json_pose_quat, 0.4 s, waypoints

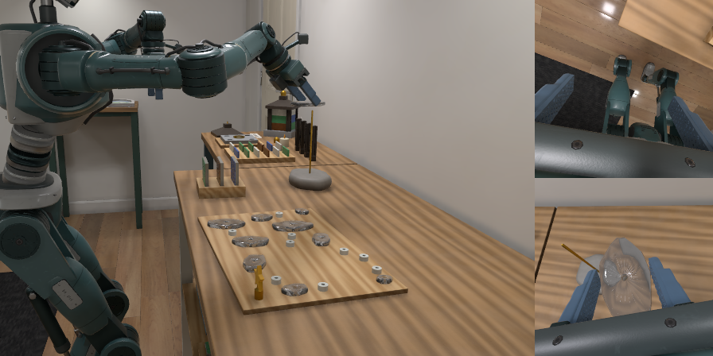R 633 -202 263, 69 8 -72, 11 -99 0, 57. L 309 170 250, 0 0 -100, 0 -100 0, 110. Base. Camera 19 -1359 387, 39 89 -25, 92 -39 2
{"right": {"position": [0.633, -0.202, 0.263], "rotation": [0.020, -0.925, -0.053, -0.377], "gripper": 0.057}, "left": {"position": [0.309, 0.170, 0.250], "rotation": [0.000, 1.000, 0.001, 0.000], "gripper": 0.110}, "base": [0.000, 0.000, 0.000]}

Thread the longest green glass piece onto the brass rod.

{"right": {"position": [0.655, -0.164, 0.259], "rotation": [0.033, -0.921, -0.086, -0.378], "gripper": 0.044}}
